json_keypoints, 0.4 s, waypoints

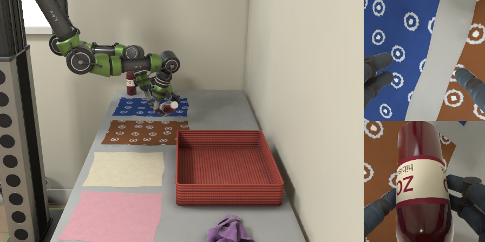R 548 -19 919, 20 49 -85, 75 48 46, 43, tips 0 -33 145, 12 30 146, -12 26 146. L 461 157 896, 25 37 -90, 17 -93 -34, 69, tips 0 44 146, 12 -43 147, -12 -43 147. Base. Camera 604 -1844 1587, 0 93 -37, 100 0 0
{"right": {"points": [523.7, -78.5, 1020.9, 524.2, -34.7, 904.8, 571.6, -4.1, 933.9], "thumb": [0.0, -32.9, 144.6], "index": [11.5, 29.7, 146.1], "middle": [-11.5, 25.7, 146.1]}, "left": {"points": [431.7, 112.7, 1003.5, 468.7, 115.6, 881.0, 453.8, 198.4, 911.0], "thumb": [0.0, 43.5, 145.6], "index": [11.5, -42.9, 146.9], "middle": [-11.5, -42.9, 146.9]}, "base": [0.0, 0.0, 0.000]}

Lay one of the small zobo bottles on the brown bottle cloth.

{"right": {"points": [483.0, -77.2, 997.6, 478.9, -12.3, 893.8, 522.0, 1.3, 912.1], "thumb": [0.0, -14.5, 140.0], "index": [11.5, 14.0, 141.6], "middle": [-11.5, 11.1, 142.2]}, "left": {"points": [378.9, 105.7, 998.2, 408.8, 106.1, 877.2, 380.8, 166.2, 889.2], "thumb": [0.0, 28.0, 143.5], "index": [11.5, -30.6, 145.9], "middle": [-11.5, -30.6, 145.9]}, "base": [0.1, 0.1, 0.000]}
